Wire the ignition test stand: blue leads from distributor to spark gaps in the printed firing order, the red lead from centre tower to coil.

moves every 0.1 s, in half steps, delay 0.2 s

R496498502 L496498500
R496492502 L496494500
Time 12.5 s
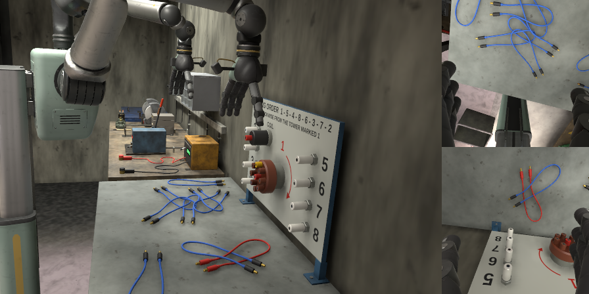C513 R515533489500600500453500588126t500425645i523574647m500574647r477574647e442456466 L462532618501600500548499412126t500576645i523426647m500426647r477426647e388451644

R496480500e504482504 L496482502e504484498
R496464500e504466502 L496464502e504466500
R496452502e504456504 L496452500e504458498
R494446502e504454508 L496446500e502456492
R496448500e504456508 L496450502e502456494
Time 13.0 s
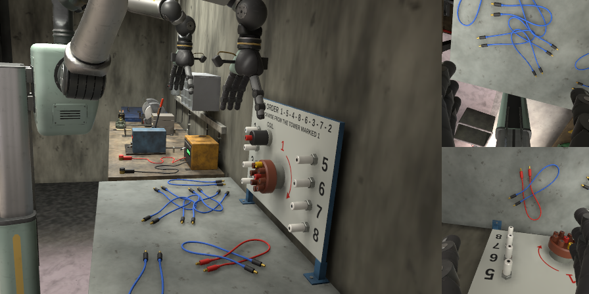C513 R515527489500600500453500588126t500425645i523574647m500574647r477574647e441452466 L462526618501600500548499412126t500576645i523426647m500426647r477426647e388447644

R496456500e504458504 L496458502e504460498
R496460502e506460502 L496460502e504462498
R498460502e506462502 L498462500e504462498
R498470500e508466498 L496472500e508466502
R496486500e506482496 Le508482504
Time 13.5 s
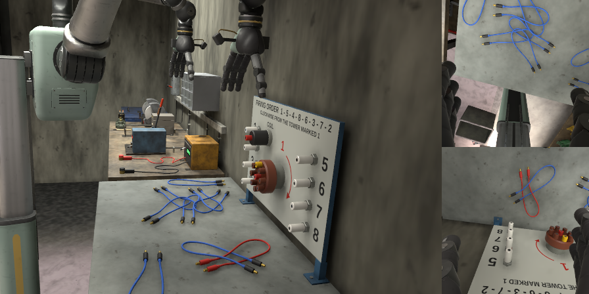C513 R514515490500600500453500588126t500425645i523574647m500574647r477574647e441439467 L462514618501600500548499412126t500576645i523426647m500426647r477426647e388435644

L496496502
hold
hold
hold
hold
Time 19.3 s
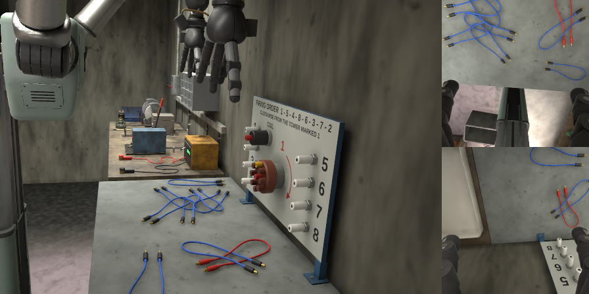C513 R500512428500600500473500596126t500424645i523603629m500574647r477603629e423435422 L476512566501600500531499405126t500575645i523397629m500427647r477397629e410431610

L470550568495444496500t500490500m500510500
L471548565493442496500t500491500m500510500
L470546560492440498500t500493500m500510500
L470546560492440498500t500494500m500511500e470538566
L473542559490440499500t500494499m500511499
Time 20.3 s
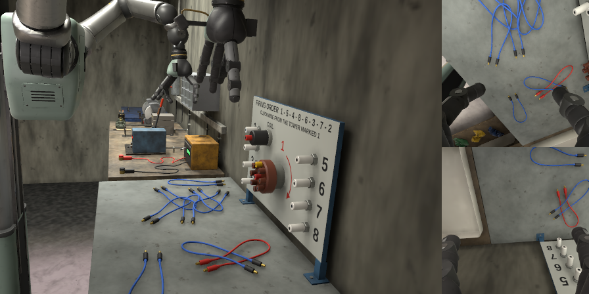C513 R499512429500600500473500596126t500424645i523603629m500574647r477603629e423435422 L462538599511599490597488481075t500552645i523397629m500460642r477397629e396453651

L475536551487442502500t500491491m500510497
L475538551487442502500t500491488m500506499
L477538552487444502500t500490489m500506499
L476540554486444504500t500490493m500505500
L477540552484442504500t500492497m500504500
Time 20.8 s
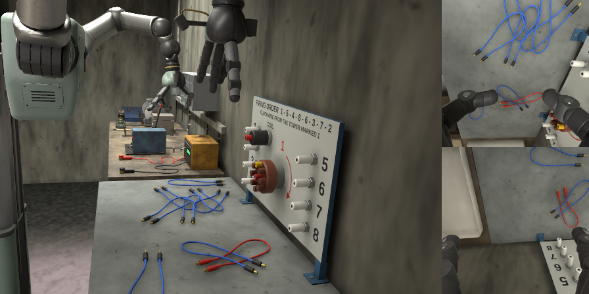C513 R499512429500600500473500596126t500424645i523603629m500574647r477603629e423435422 L456549614516598485592491538045t500538636i523397629m500475631r477397629e383466663

L477538552484442504500t500493499
L474540553484444506500t500494500
L474542555484444506500t500498500
L475542557484444506500t500496499i500501501m500507497r500501501
L475544557481444507500t500499500i500500499m500501500r500500499
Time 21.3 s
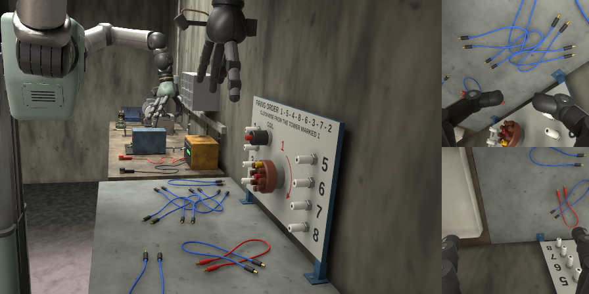C513 R499512429500600500473500596126t500424645i523603629m500574647r477603629e423435422 L450561629521596480558504582028t500526629i523397629m500480631r477397629e368482671

L474548561481444507500t500497500m500499500
L474548563481444507500i500499499r500499499
L471550565481446509500i500498498r500498498
L472548563481452507500
L476540554486462506500i500496497r500496497
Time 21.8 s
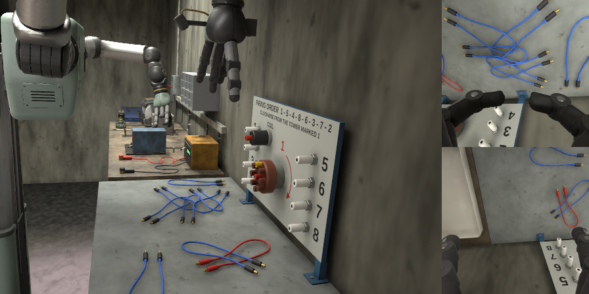C513 R499512429500600500473500596126t500424645i523603629m500574647r477603629e423435422 L444574646526593476507523597024t500523629i523400632m500481630r477400632e352496672

L480532540490472505500
L490514520495486503500i500497497r500497497
L496502505i500499499r500499499
hold
L499498498
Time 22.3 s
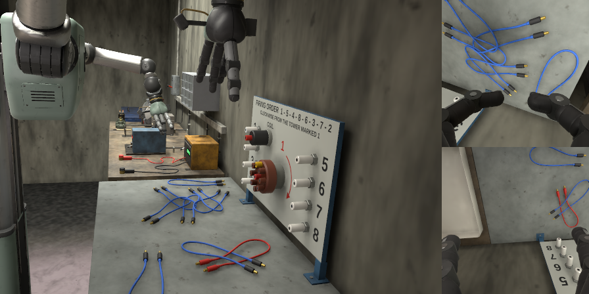C513 R499512429500600500473500596126t500424645i523603629m500574647r477603629e424435422 L438584658529592473474535590024t500522629i523397629m500480630r477397629e345501671

hold
hold
L497496497
hold
hold
L499498498
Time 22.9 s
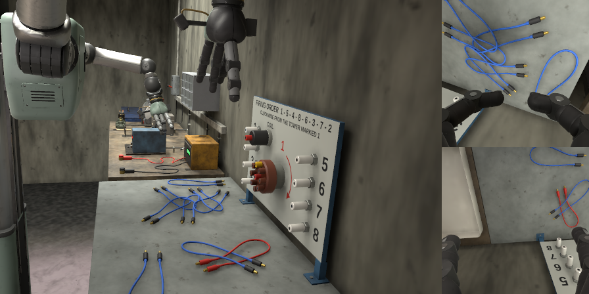C513 R499512429500600500473500596126t500424645i523603629m500574647r477603629e424435422 L438584658529592473475534590024t500522629i523397629m500480630r477397629e345501671

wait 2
R487514480t500503500m500497500e490496497
R478528462t500507500m500493500e481502488
R473536455t500510500m500491500e481514474
R475540457t500511500m500490500e484520468
R485526473t500509500m500490500
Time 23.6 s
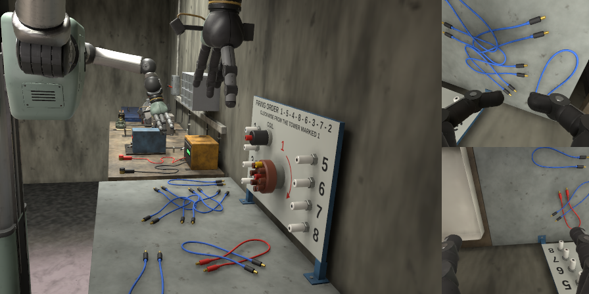C513 R497515425500600500473500596125t500428645i523603629m500570647r477603629e421435420 L438584658529592473475534590024t500522629i523397629m500480630r477397629e345501671

Rt500508499m500489499
Rt500506499m500489499
Rt500506500m500489500
Rt500507500m500490499
Rt500508500m500489494
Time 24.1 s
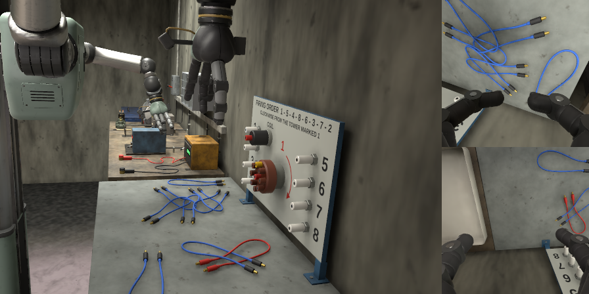C513 R494521419500600500473500596097t500440645i523603629m500555647r477603629e419438416 L438584658529592473475534590024t500522629i523397629m500480630r477397629e345501671

R495498494t500509499m500489489
R494498492t500509499m500489487
R493498494t500509496m500490490
Rt500509493m500490495
Rt500509490m500490498
